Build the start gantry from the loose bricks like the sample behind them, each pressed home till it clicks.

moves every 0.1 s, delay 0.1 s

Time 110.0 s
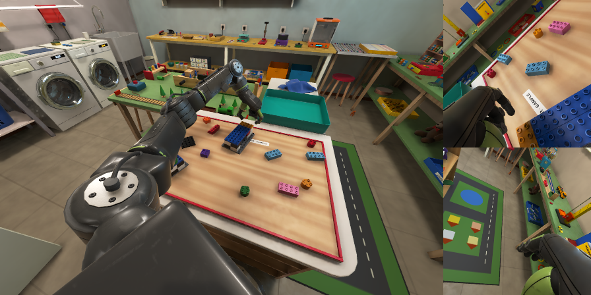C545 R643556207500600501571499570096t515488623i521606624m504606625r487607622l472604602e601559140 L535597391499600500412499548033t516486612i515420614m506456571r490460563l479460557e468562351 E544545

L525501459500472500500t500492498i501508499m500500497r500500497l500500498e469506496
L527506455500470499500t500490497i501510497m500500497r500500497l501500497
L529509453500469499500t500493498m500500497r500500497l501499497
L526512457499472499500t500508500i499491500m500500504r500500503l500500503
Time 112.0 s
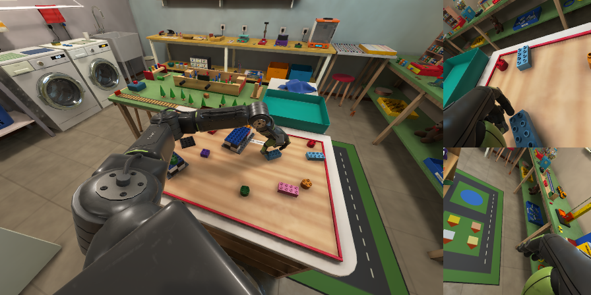C545 R643556208500600501571499570096t515488623i521606624m504606625r487607622l472604602e601559140 L557612356499600500406499466034t516487609i515420611m506456574r490460566l479461559e459573349 E544545

hold
hold
Lt501494497i501505497
hold
hold
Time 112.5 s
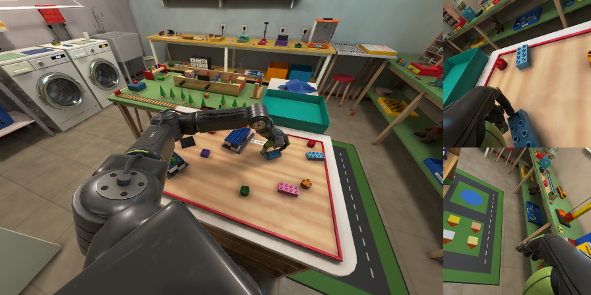C545 R643556208500600501571499570096t515488623i521606624m504606625r487607622l472604602e601559140 L557613356500600500406500466032t516486609i516421610m506456574r490460566l479461559e459573349 E544545

L499499500t499500500i500501500
Lt499497500i500504500m500500498r500500498l500500499
Lt500495500i501507499m500500497r500500497l501500497
Lt500493499i501507498m500500497
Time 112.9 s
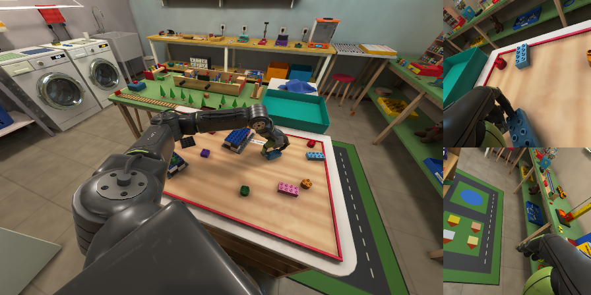C545 R643556208500600501571499570096t515488623i521606624m504606625r487607622l472604602e601559140 L557614356500600500406500466030t516484608i516422608m506456574r490460566l479461559e458573349 E544545

Lm500500497r500500497l501499497
L499495500m500500497r500500497l500500497
L499488501500502500500m500500497
L494478506500507500500m500500497r500500497l500500498
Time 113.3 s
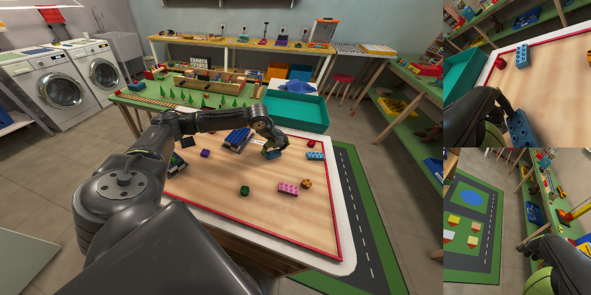C545 R643556208500600501571499570096t515488623i521606624m504606625r487607622l472604602e601559140 L557613356499600500406499466030t516484608i516422608m506456570r491460562l479460555e459573349 E544545

L485468516500515500500
L475466526500523500500m500500497r500499497l500499498
L467470535500529500500
L463478540500532500500m500500497
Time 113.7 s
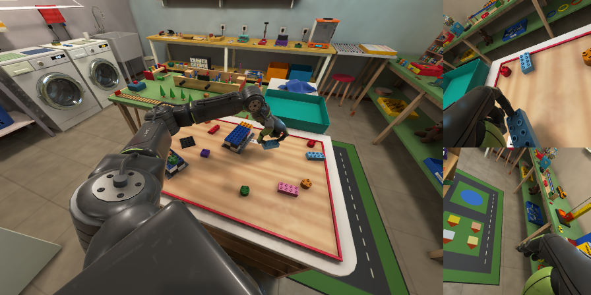C545 R643556208500600501571499570096t515488623i521606624m504606625r487607622l472604602e601559140 L551601363499600500401499486030t516484608i516422608m506456567r491460559l479460553e455567350 E544545

L463484541500532500500m500499498r499499499l500499499
L465489538500530500500
L470493532500527500500
L475498526500523500500m500499499r500499499l500499499
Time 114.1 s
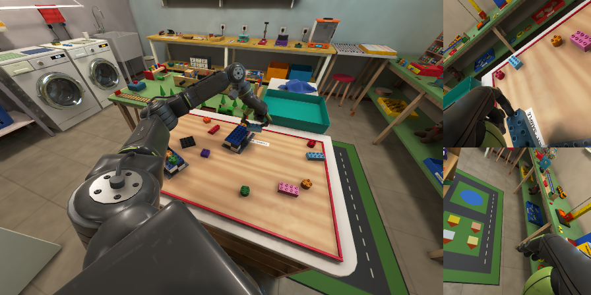C545 R643556207500600501571499570096t515488623i521606624m504606625r487607622l472604602e601559140 L536594380499600500405499531030t516484608i516422608m506456564r490459557l478459552e455564350 E544545

L482505519500517500500
L488509511500511500500
L494509505e505499501
L498506501e499498500
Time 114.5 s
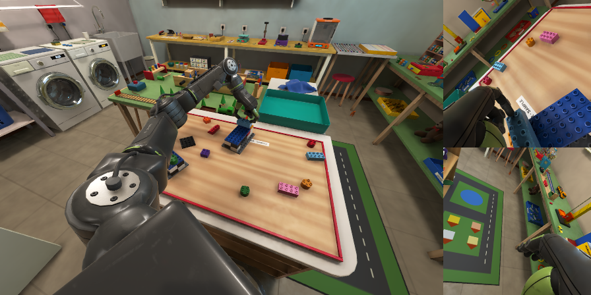C545 R643556207500600501571499570096t515488623i521606624m504606625r487607622l472604602e601559140 L528596388500600499417501555030t516484608i516422608m506455563r490458556l478458551e462563351 E544545

L499502500
hold
hold
L500503499501502501500
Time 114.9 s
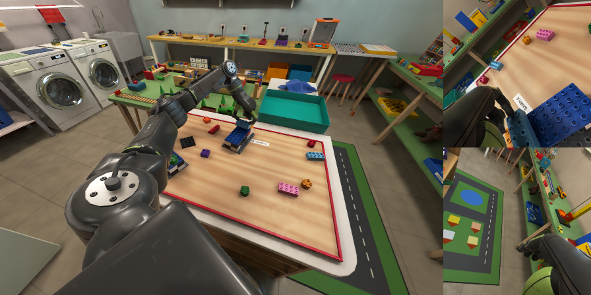C545 R643556207500600501571499570096t515488623i521606624m504606625r487607622l472604602e601559140 L528597389500600500417500556030t516484608i516422608m506455563r490458556l478458551e462562351 E544545

L500505498501503501500
L500505498500502500500
L500503499
L500504499
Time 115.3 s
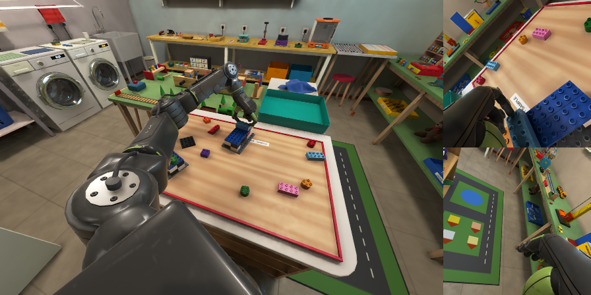C545 R643556207500600501571499570096t515488623i521606624m504606625r487607622l472604602e601559140 L528600388499600500419499558030t516484608i516422608m506455563r490458556l478458551e462563351 E544545

L499506499
L499505500
hold
hold
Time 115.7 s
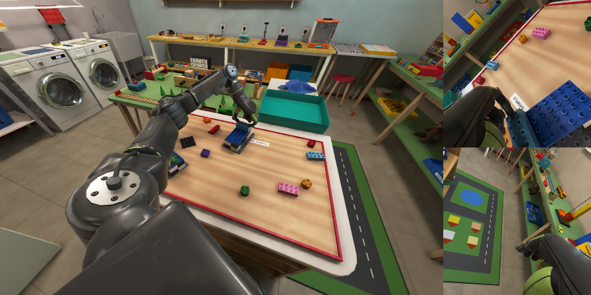C545 R643556208500600501571499570096t515488623i521606624m504606625r487607622l472604602e601559141 L528600389500600501419499558031t516484607i516422608m506455563r490458556l478458551e463563351 E544545

L499502500t501495500i501505500r500499500
L499501500t500498500i500502500
L499503500t500501501i500499500r500501500
L499507500t499502503i499498502r500501500
L498513500499500500500
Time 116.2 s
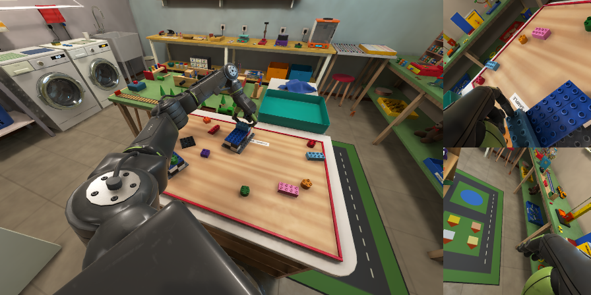C545 R643556208500600501571499570096t515488623i521606624m504606625r487607622l472604602e601559140 L528600388500600501419499558031t516484607i516422608m506455563r490458556l478458551e462563351 E544545

L497518500498500501500
L497519500500500504500
L497520500501501506500t500503503i499498502
L497521500500501504500t500503504i499497503
